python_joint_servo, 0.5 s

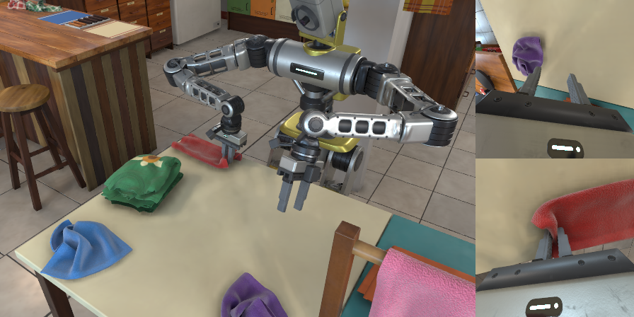R joints 69 52 -93 135 -114 91 83, 285 -184 857, 1 -10 -99, 1 -99 10, 13. L joints 95 46 -91 102 -108 80 -47, 535 200 1008, 42 3 -91, -88 26 -40, 52. Torso joints 413. Base. Camera 1223 538 1659, -67 -48 -56, -59 81 1
right.servo_j([1.204, 0.914, -1.622, 2.352, -1.989, 1.589, 1.446])
right.gripper.move(0.013)
left.servo_j([1.655, 0.800, -1.580, 1.780, -1.882, 1.395, -0.818])
left.gripper.move(0.052)
torso.move(0.413)
base.move(0.000, 0.000, 0.000)

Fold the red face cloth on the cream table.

right.servo_j([1.201, 0.938, -1.625, 2.352, -1.993, 1.578, 1.423])
right.gripper.move(0.004)
left.servo_j([1.655, 0.799, -1.580, 1.779, -1.881, 1.396, -0.818])
